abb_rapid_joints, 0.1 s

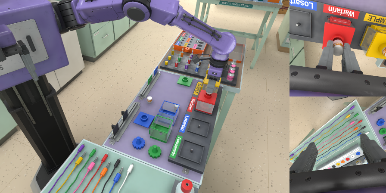R joints 143 29 72 112 104 103 -139, 356 -48 410, 0 0 -100, 0 100 0, 94. L joints 112 22 -39 57 53 -72 -7, 516 605 144, 0 0 -100, -44 90 0, 22. Torso joints 822. Base. Camera 840 -46 704, -56 48 -68, 65 76 0
T_ROB_R: MoveAbsJ [142.9,29.1,72.4,111.6,103.9,102.8,-138.9], vmax, fine, tool0;
T_ROB_R: g_MoveTo 94.0;
T_ROB_L: MoveAbsJ [112.1,22.0,-39.3,57.2,53.0,-71.7,-6.8], vmax, fine, tool0;
T_ROB_L: g_MoveTo 22.4;
Set_torso [822.0];
Set_base [0.0,0.0,0.0];

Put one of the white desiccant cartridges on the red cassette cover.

T_ROB_L: MoveAbsJ [111.3,22.1,-39.0,56.3,52.8,-72.4,-6.5], vmax, fine, tool0;
T_ROB_L: g_MoveTo 0.0;
